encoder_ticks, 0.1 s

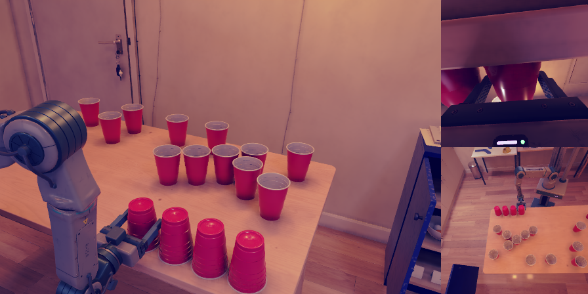R joints 54 70 2 117 -77 -99 -7, 484 -205 70, 91 38 15, -39 92 0, 85. Torso joints 486. Base. Camera 133 -866 620, 62 66 -43, 74 -67 3
2666,2846,2066,3378,1167,924,1968,85,486,0,0,2048

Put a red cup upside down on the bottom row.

2664,2776,2068,3434,1185,939,1969,85,486,0,0,2048
